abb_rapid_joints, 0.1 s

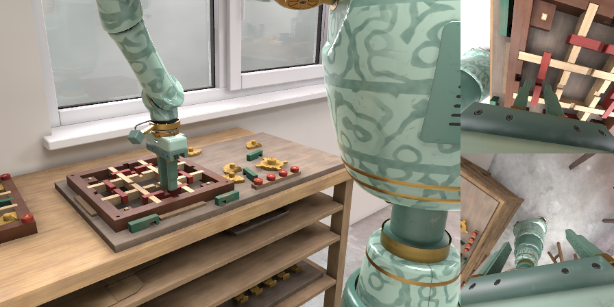R joints 98 46 -93 129 -122 107 -131, 346 -166 304, 0 0 -100, 0 -100 0, 110. L joints 69 103 -122 114 77 -43 -18, 161 517 65, 0 0 -100, 77 64 0, 28. Torso joints 406. Base. Camera -698 349 438, 94 2 -33, 2 -100 -1
T_ROB_R: MoveAbsJ [97.7,46.4,-92.7,129.5,-122.5,107.4,-131.3], vmax, fine, tool0;
T_ROB_R: g_MoveTo 110.0;
T_ROB_L: MoveAbsJ [68.7,102.6,-121.8,113.5,76.9,-42.8,-17.6], vmax, fine, tool0;
T_ROB_L: g_MoveTo 28.2;
Set_torso [406.3];
Set_base [0.0,0.0,0.0];

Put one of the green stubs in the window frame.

T_ROB_R: MoveAbsJ [97.6,46.4,-92.7,129.4,-122.5,107.4,-131.3], vmax, fine, tool0;
T_ROB_L: MoveAbsJ [68.1,103.7,-120.4,122.0,70.8,-48.1,-6.4], vmax, fine, tool0;
